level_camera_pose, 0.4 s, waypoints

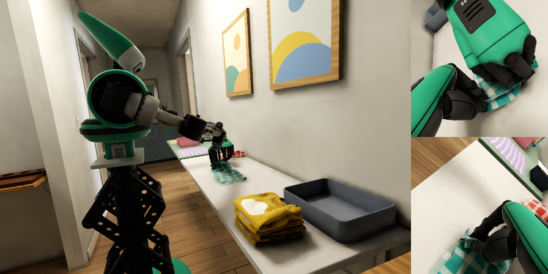R 17 363 1199, 1 100 -1, -32 1 95, 0, tips 15 36 124, 21 51 126, 9 51 127, -13 47 122, -27 49 109. L 97 355 1253, 0 100 0, -34 0 94, 0, tips 16 -43 125, 22 -53 126, 4 -48 125, -12 -47 122, -27 -49 110. Base. Camera 408, -1 16 99, 100 9 0
R504591550501600499468501595000t500500500i500500500m500500500r500500500l500500500 L524589563500600500466500594000t500500500i500500500m500500500r500500500l500500500 B500500500

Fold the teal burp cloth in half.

R503596552501600499468501595000t505539479i498477489m496487493r500501500l500501500 L523595566500600500466500594000t505462478i497525488m501511494r500499500
